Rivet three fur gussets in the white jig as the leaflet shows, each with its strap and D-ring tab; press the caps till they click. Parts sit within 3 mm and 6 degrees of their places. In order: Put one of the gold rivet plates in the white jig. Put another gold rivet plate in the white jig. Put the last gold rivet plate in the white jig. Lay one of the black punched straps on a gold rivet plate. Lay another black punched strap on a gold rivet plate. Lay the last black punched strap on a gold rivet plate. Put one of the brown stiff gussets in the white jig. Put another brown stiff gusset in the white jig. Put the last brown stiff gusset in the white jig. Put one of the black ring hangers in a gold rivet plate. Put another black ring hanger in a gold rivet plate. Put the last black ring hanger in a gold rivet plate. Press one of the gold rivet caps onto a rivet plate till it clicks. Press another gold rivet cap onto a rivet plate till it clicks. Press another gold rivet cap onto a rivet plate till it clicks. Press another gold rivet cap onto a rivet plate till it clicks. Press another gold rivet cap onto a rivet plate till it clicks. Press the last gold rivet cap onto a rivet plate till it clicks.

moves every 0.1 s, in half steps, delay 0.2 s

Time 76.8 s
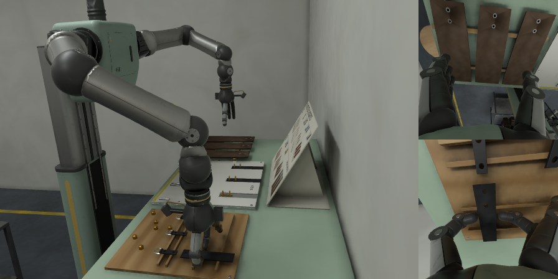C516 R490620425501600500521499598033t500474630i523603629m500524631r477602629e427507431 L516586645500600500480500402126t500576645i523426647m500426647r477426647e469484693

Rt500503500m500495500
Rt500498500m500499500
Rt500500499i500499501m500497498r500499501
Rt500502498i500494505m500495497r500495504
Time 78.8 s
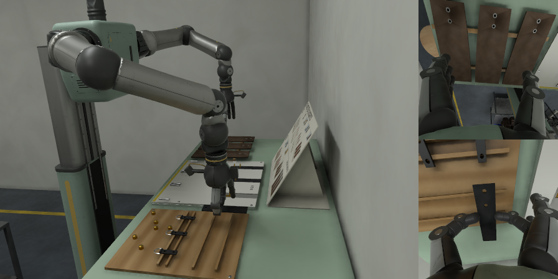C516 R504611471503600508521492597025t500476629i523579644m500519631r477581644e441506439 L516586645500600500480500402126t500576645i523426647m500426647r477426647e469484693

R528498603504500499500r500497501
R529498600506500498500
R528500596506500498500
R526506587504500499500
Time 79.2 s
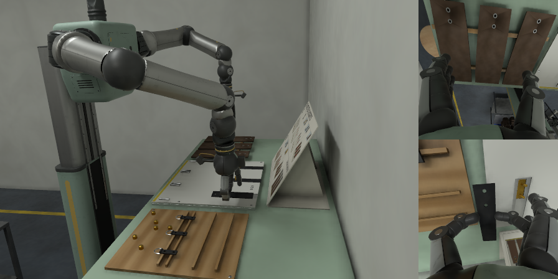C516 R510611491503599511521489597025t500476629i523577645m500519631r477579645e449508446 L516586645500600500480500402126t500576645i523426647m500426647r477426647e468484693

R518516566504500499500
R508522531e520512527
R500520507
hold
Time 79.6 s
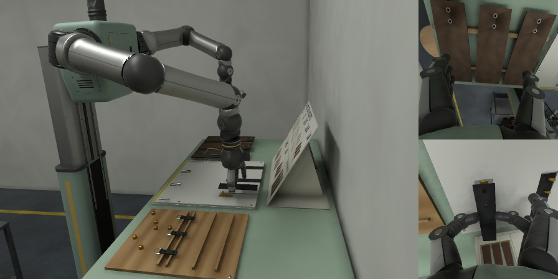C516 R515614508503599514522486597025t500476629i523577645m500519631r477578645e459512457 L516586646500600500480500402126t500576645i523426647m500426647r477426647e468484693

hold
R498498497
hold
hold
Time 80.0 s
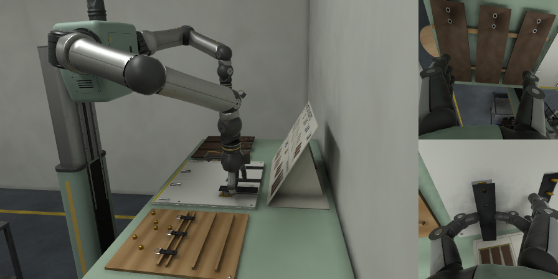C516 R515615508504599514522486597025t500476629i523577645m500519631r477578645e459513457 L516586645500600500480500402126t500576645i523426647m500426647r477426647e468484693

hold
hold
R496500498
hold
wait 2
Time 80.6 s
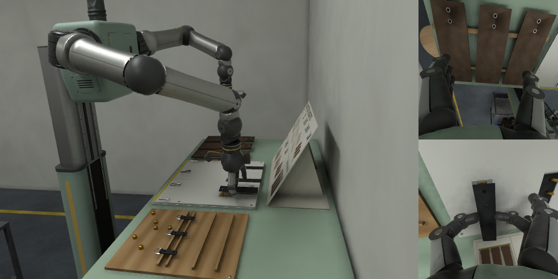C516 R515616508504599514521486597025t500476629i523577645m500519631r477578645e459513457 L516586645500600500480500402126t500576645i523426647m500426647r477426647e468484693

R498500497
R499502496499500498500
hold
R497504500
R497510500
R497514500
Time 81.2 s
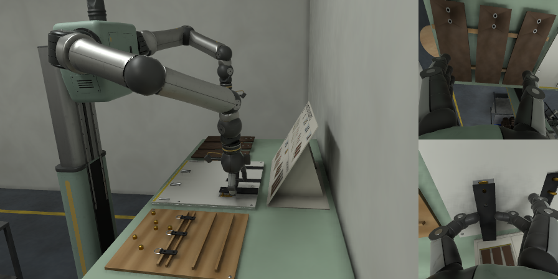C516 R515616508504599513521486597025t500476629i523577645m500519631r477578645e458513457 L516586645500600500480500402126t500576645i523426647m500426647r477426647e468484693

R497514500
R499512498
R499506498
hold
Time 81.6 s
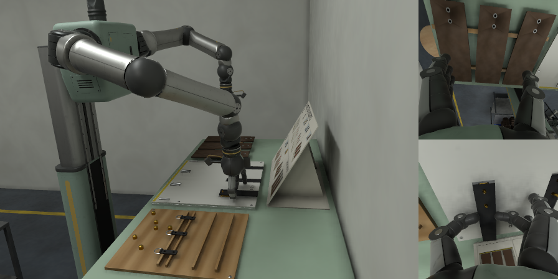C516 R515619508504599513521486597025t500476629i523577645m500519631r477578645e459515458 L516586645500600500480500402126t500576645i523426647m500426647r477426647e468484693

hold
Rt500505498m500493498
Rt500502499m500498499
Rt500499500m500501500
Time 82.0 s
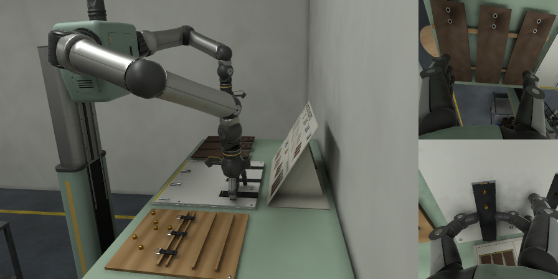C516 R515620508504599513521486597025t500476629i523577645m500519631r477578645e459515458 L516586645500600500480500402126t500576645i523426647m500426647r477426647e468484693

hold
Rt500498500m500501500
Rt500497500i500508496m500504500r500508496
Rt500494500i500513493m500508500r500516491
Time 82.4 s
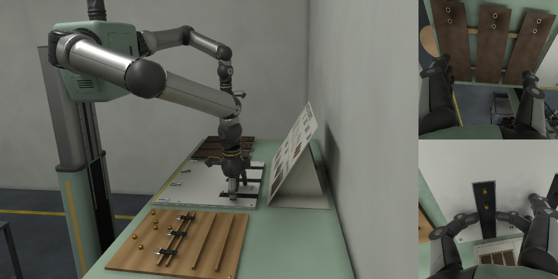C516 R515620508504599513521486597027t500475629i523577645m500519631r477578645e459515458 L516586645500600500480500402126t500576645i523426647m500426647r477426647e468484693

Rt500494500i500518490m500509500r500517490
Rt500496500i500513492r500515490
Ri500510493r500510492
Ri500508494r500506495
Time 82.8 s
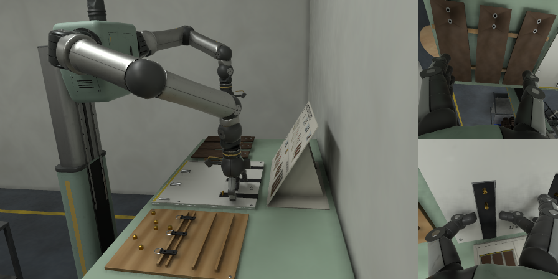C516 R515620508504599513521486597039t500470629i523593637m500527631r477593636e459515458 L516586645500600500480500402126t500576645i523426647m500426647r477426647e468484693

Rr500504497
hold
R497496500i500501499
hold
hold
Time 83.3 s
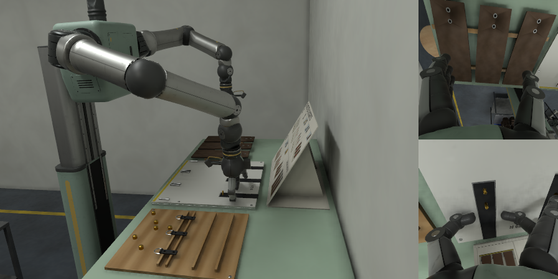C516 R515620508504599513521486597043t500469629i523602630m500529631r477603629e459515458 L516586645500600500480500402126t500576645i523426647m500426647r477426647e468484693

hold
R496482498i500502498 L495506486t500496500i500504500m500504500r500504500
R495466496 L494516472t500493500i500507500m500507500r500507500
R487456485 L494532448t500490500i500509500m500509500r500509500e538518470
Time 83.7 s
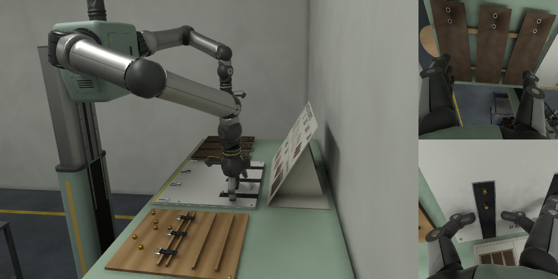C516 R515618508504599513521486597043t500469629i523601631m500529631r477602629e458514458 L516587644500600500480500402126t500575645i523427647m500427647r477427647e469484693

R474454467 L490546425500502497500t500491500i500507500m500507500r500507500e551524455
R453464443497500502500 L488556412t500497501i500501500m500501500r500501500e561528441
R439478426494500502500 L489558407t500503500i500500499m500500499r500500499e564524431
R428490419494498502500 L488558412500500497500t500501500i500503500m500503500r500503500e559530428
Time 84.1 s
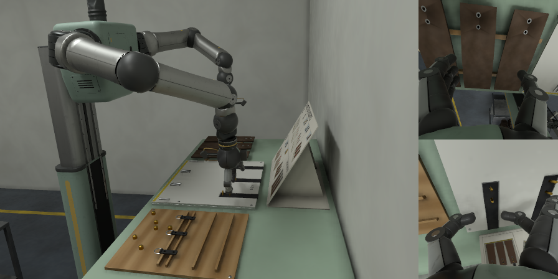C516 R511610503505599513521486597043t500469629i523601631m500529631r477602629e455511453 L515595633500600500479500402111t500565645i523436647m500436647r477436647e476487687

R428490414494498502500 L488554422t500497499i500504500m500504500r500504500
R426490413494500502500 L491544450
R426490415492500503500e433480455 L495530476t500498500
R425490418492500503500e432482461 L498516494t500492502i500505501m500505501r500505501
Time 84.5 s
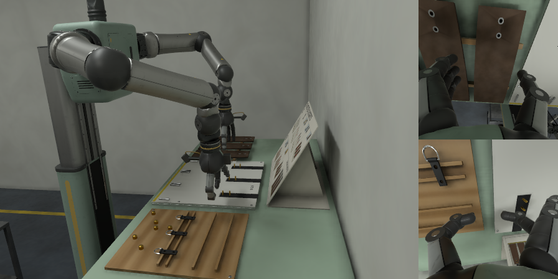C516 R495607482504600508521492597043t500469629i523601631m500529631r477602629e438506437 L513609614501600501479501402108t500564645i523439647m500439647r477439647e490495671

R427490417494500502500e426482463 Lt500499500i500501500m500501500r500501500
R432492421494500502500 L498498501502502499500t500496500i500502500m500502500r500502500
R437492427494500502500 Lt500501499i500498500m500498500r500498500
R453494445 L498498501500500500500
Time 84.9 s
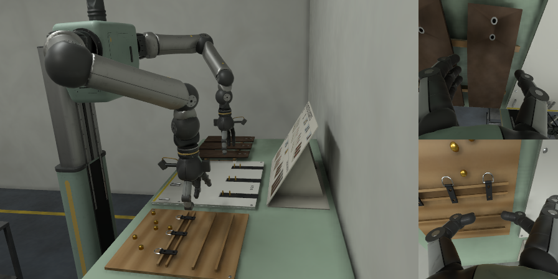C516 R481606466502600503521496598043t500469629i523601631m500529631r477602629e425503430 L513611613501600500479501402102t500561646i523441647m500441647r477441647e490496669

R470496465497500502500
R487496485
hold
R498498501500500500500
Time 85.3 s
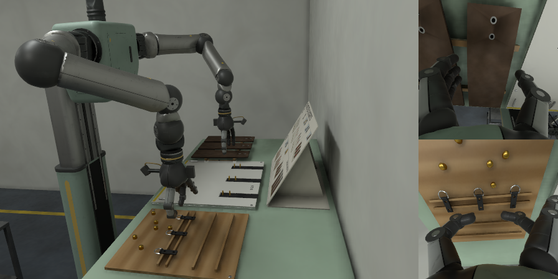C516 R473605455501600500521499598043t500469629i523601631m500529631r477602629e413501425 L513611613501600501478501402104t500562645i523439647m500439647r477439647e490496669

hold
hold
hold
hold
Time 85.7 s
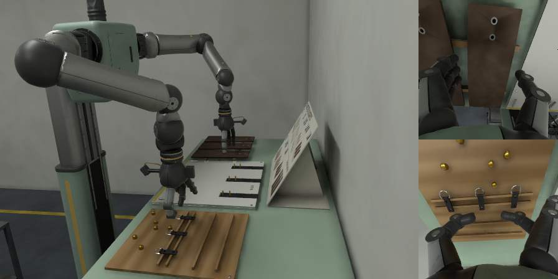C516 R473605455501600500521499598043t500469629i523601631m500529631r477602629e412501425 L513611613501600501478501402105t500562645i523439647m500439647r477439647e490496669

R500498503
R501498504 L500500503
hold
hold
hold
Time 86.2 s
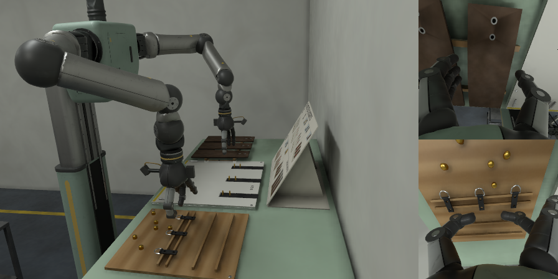C516 R473605455501600500521499598043t500469629i523601631m500529631r477602629e413501425 L513611613501600501478501402105t500562645i523439647m500439647r477439647e490496669

L499506498
L498514497
L499520498
L498524501
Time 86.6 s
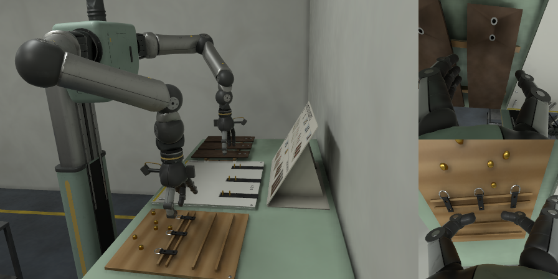C516 R473605455501600500521499598043t500469629i523601631m500529631r477602629e413501425 L513613612501600501478501402105t500562645i523439647m500439647r477439647e491497668

L498522501
L498516501499500498500
L498508501
hold
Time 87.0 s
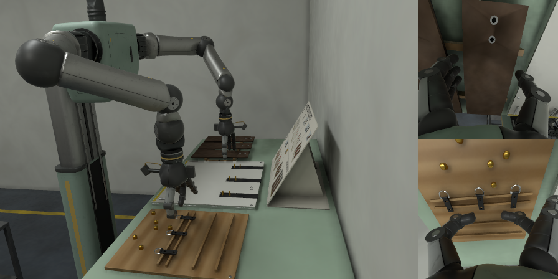C516 R473605455501600500521499598043t500469629i523601631m500529631r477602629e413501425 L513617612501600501479501402105t500562645i523439647m500439647r477439647e491499667

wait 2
Lt500496500i500502500m500502500r500502500
Lt500492500i500505500m500505500r500505500
Lt500490500i500509500m500509500r500509500
Lt500491500i500511500m500511500r500511500
Lt500500501i500499500m500499500r500500501
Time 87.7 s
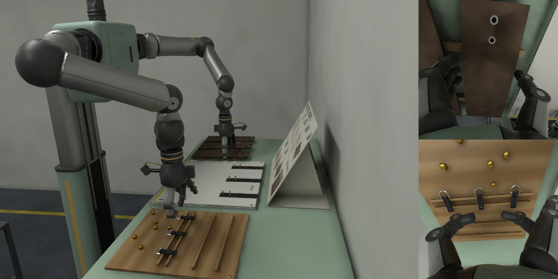C516 R473605455501600500521499598043t500469629i523601631m500529631r477602629e413501425 L513618612502600500478501402100t500559645i523441647m500441647r477441647e491500667

Lt500493501i500499500m500500501r500502500
Lt500485501i500502501m500503501r500505501
Li500505501m500506501r500507501
L498494501t500485499i500509500m500510500r500511500
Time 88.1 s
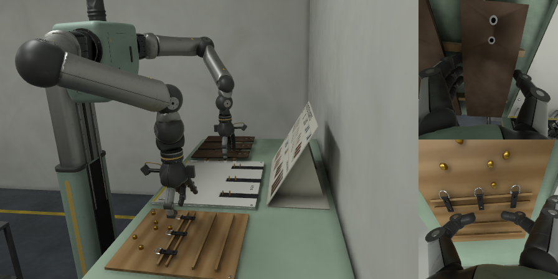C516 R473605455501600500521499598043t500469629i523601631m500529631r477602629e413501425 L513618612502600500478501402094t500556646i523446647m500445647r477444647e491500667

L498482501r500512500
L498470497t500486499m500510500
L495462494t500484499i500508500m500509500r500511500
L494464482m500509500r500511500
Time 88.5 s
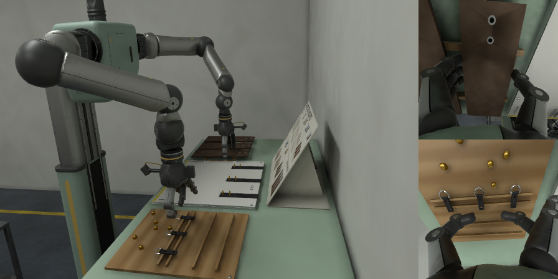C516 R473605455501600500521499598043t500469629i523601631m500529631r477602629e413501425 L513616612502600500478501402087t500552646i523448647m500447647r477446647e491499668

L491472464t500484499i500508500m500509500r500511500
L486484443501500502500
L479492424
L478496409501500502500e535502415
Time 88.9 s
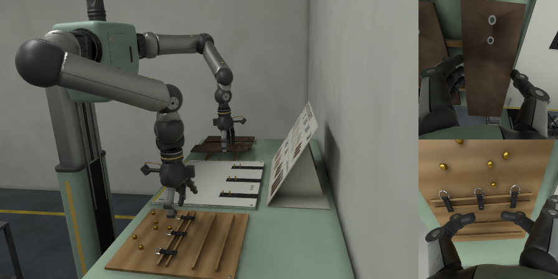C516 R473605455501600500521499598043t500469629i523601631m500529631r477602629e413501425 L512609608502600500479501402084t500551645i523450647m500449647r477448647e492496666

L476498403501500502500
L477500408
R497496502 L478506415
L484512437498500501500
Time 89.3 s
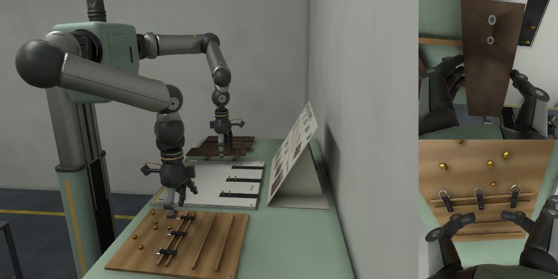C516 R473605455501600500521499598043t500469629i523601631m500529631r477602629e413501425 L508608589501600501478502402083t500550645i523450647m500449647r477448647e499497650

L492520471
L496518495
L498508504
hold
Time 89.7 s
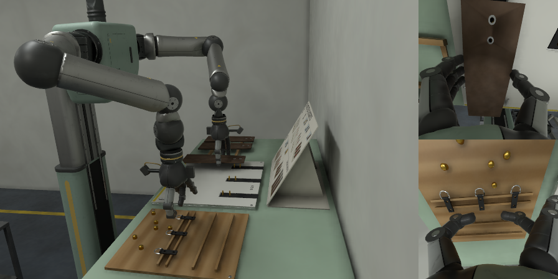C516 R473605455501600501521499598043t500469629i523601631m500529631r477602629e412501425 L505611575500600501479501402083t500550645i523450647m500449647r477448647e501501637

hold
hold
L496498498499500498500
L495500496496502498500
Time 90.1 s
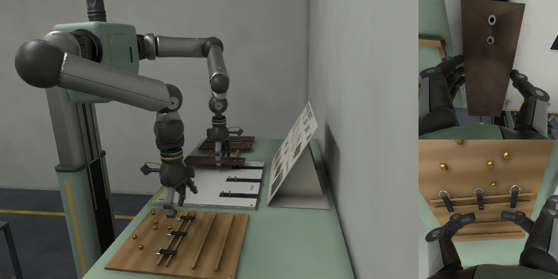C516 R473605455501600500521499598043t500469629i523601631m500529631r477602629e412501425 L505613575500600501479501402083t500550645i523450647m500449647r477448647e501502637

hold
L497502502
L497504502
L498506501
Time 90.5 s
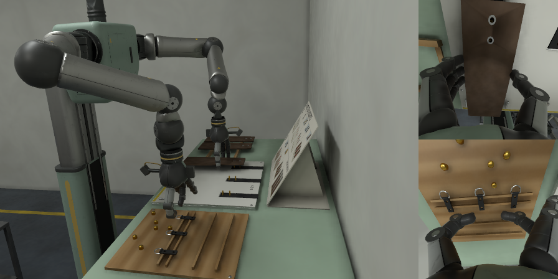C516 R473605455501600501521499598043t500469629i523601631m500529631r477602629e412501425 L505613574501600499478500403083t500550645i523450647m500449647r477448647e501502638

L500508503
L498510504
L498510504
L498510501
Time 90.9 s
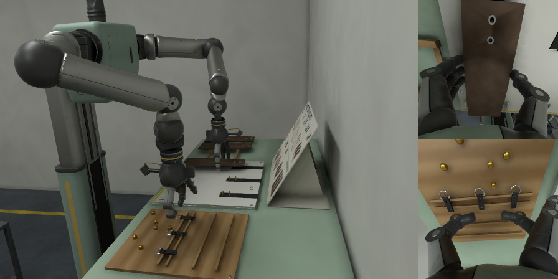C516 R473605455501600501521499598043t500469629i523601631m500529631r477602629e412501425 L504614574501600499478500403083t500550645i523450647m500449647r477448647e501503638

L498506501
hold
hold
hold
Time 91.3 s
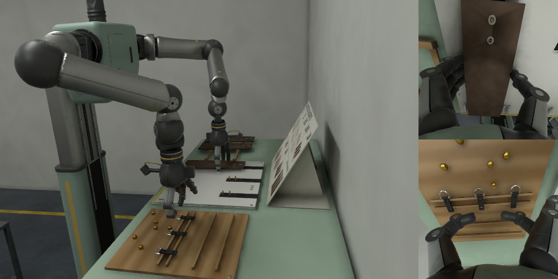C516 R473605455501600500521499598043t500469629i523601631m500529631r477602629e412501425 L504617574501600499478500403083t500550645i523450647m500449647r477448647e501504637

Lt500489500i500505500m500506500r500508500
Lt500496500i500502500m500502500r500503500
Lt500501500i500499500m500499500r500499500
hold
Li500499500m500499500r500499500
Lt500500501i500499500m500499500r500499500
Lt500502500i500497500m500497500r500497500
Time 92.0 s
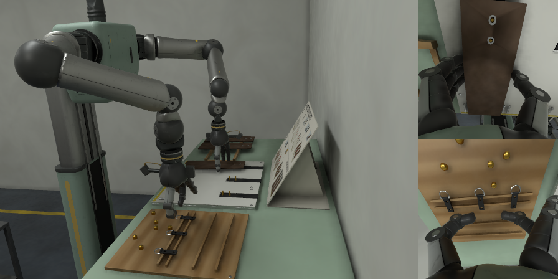C516 R473605455501600501521499598043t500469629i523601631m500529631r477602629e412501425 L504617574501600499478500403087t500553645i523449647m500448647r477447647e501504637

Lt500507500i500493500m500493500r500494500
Lt500510499i500491500m500491500r500491500
Lt500508500i500494500m500494500r500495500
Lt500504500m500499500r500499500
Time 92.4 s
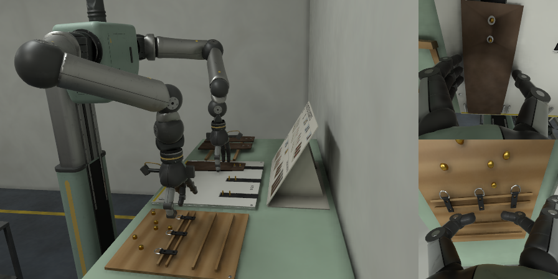C516 R473605455501600501521499598043t500469629i523601631m500529631r477602629e412501425 L504616574501600499478500403100t500558645i523442647m500441647r477440647e501504637

hold
hold
L500484503
L500470507
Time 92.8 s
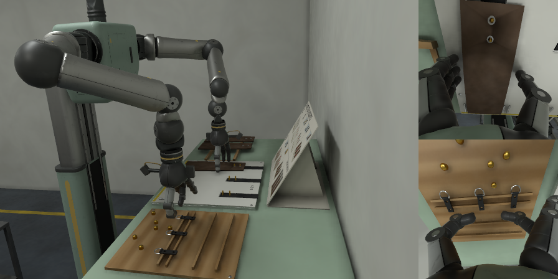C516 R473605455501600501521499598043t500469629i523601631m500529631r477602629e412501425 L504616574501600499478500403105t500562645i523440647m500439647r477439647e501504637

L503464528
L508466556
L517476584
L522490605
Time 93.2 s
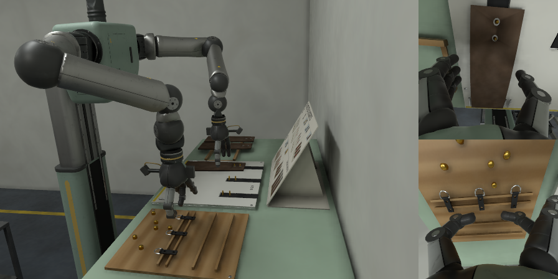C516 R473605455501600501521499598043t500469629i523601631m500529631r477602629e412501425 L505611578501600499478500403105t500563645i523440647m500440647r477439647e501501640

L525500613e471484586
L524500611
L524498611502498499500
L520500609
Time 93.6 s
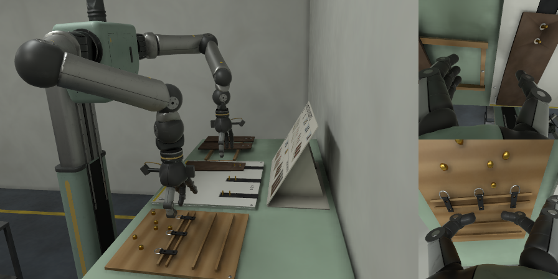C516 R473605455501600501521499598043t500469629i523601631m500529631r477602629e412501425 L510609600501600499478500403105t500562645i523440647m500440647r477439647e496497659

L523500612e451508575
L525500608e451510568
L523502610e456502555
L520502595e465498540
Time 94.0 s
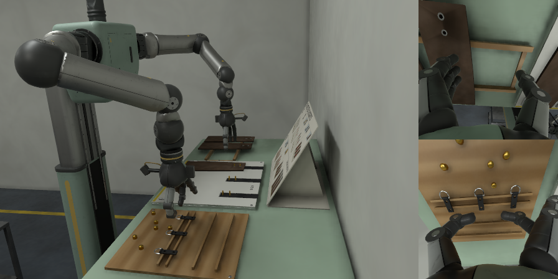C516 R473605455501600500521499598043t500469629i523601631m500529631r477602629e412501425 L516609627501600500479500402105t500562645i523440647m500440647r477439647e483496680

L513510562
L505516531
L501508512
hold
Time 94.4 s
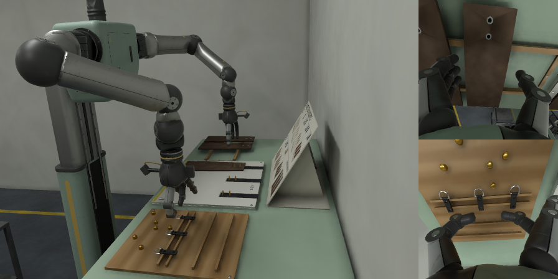C516 R473605455501600500521499598043t500469629i523601631m500529631r477602629e413501425 L520611642501600500479500402105t500562645i523440647m500440647r477439647e477496686

hold
hold
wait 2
L499500498
hold
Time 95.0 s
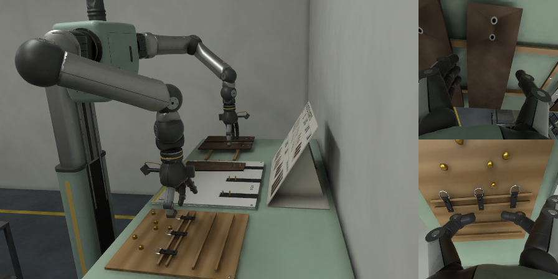C516 R473605455501600500521499598043t500469629i523601631m500529631r477602629e413501425 L520612642502600500479500402105t500562645i523440647m500440647r477439647e477497687

hold
L497498500
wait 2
L500510500
L500522500
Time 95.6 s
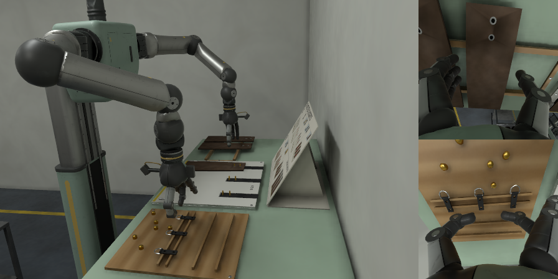C516 R473605455501600500521499598043t500469629i523601631m500529631r477602629e413501425 L520612642502600500479501402105t500562645i523440647m500440647r477439647e477497687

L500526500500502500500
L498524501
L498514501500500500500
L498504501
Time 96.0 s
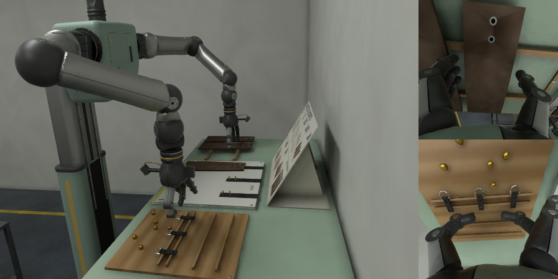C516 R473605455501600500521499598043t500469629i523601631m500529631r477602629e413501425 L520616642501600500478500402105t500562645i523440647m500440647r477439647e478499685

hold
hold
Lt500496500i500501500m500501500r500501500
Lt500493500i500505500m500504500r500505500
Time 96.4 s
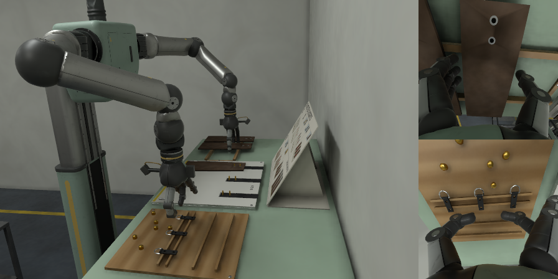C516 R473605455501600500521499598043t500469629i523601631m500529631r477602629e413501425 L520618642501600500478500402105t500562645i523440647m500440647r477439647e479500685

Lt500490500i500508500m500508500r500508500
Lt500490500i500510500m500510500r500510500
Lt500501500i500499500m500499500r500500501
Lt500496501i500500501m500500501r500502500
Lt500488501i500503501m500504501r500506501
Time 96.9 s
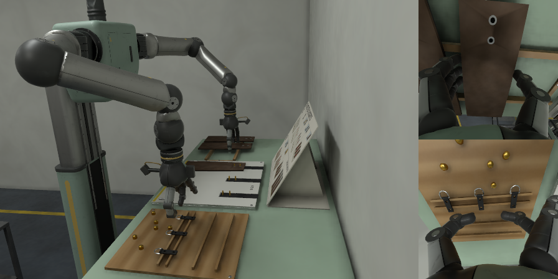C516 R473605455501600500521499598043t500469629i523601631m500529631r477602629e413501425 L520618642501600500478500402093t500556645i523446647m500446647r477444646e479500685

Lt500485501i500507501m500507501r500508501
L498496501t500485500i500509500m500509500r500511500
L498486501t500485500i500509500m500510500
L499474498t500485500r500511500
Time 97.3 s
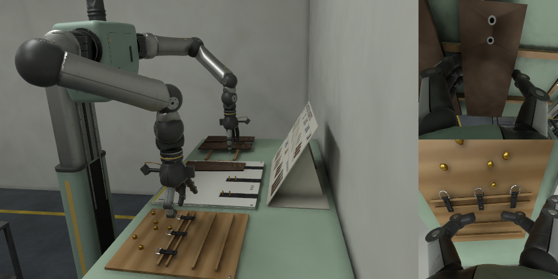C516 R473605455501600500521499598043t500469629i523601631m500529631r477602629e413501425 L520618642501600500478500402090t500553646i523447647m500446647r477445647e479500685

L496464491t500484499i500508500m500509500r500511500
L493460480t500483499i500508500
L490470465
L488482449
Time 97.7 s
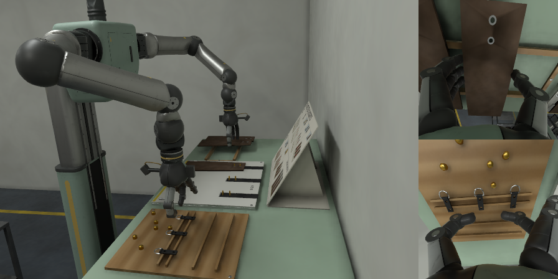C516 R473605455501600500521499598043t500469629i523601631m500529631r477602629e413501425 L519612641501600500478500402085t500552645i523450647m500449647r477448647e478498686

L483492429501500502500i500508500m500509500r500511500
L478496409
L475498397e549504435
L473498396e549504427
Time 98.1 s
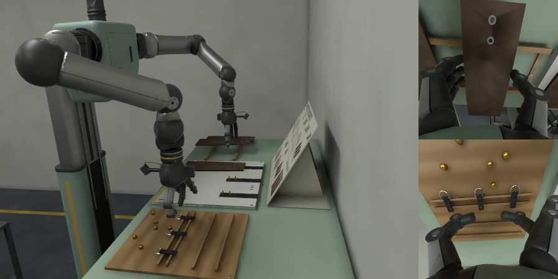C516 R473605455501600500521499598043t500469629i523601631m500529631r477602629e413501425 L517609628501600501478501402083t500550645i523451647m500450647r477449646e481497682

L475498397498500501500e547504421
L475498397e541512421
L473498396e537514416
L473498396
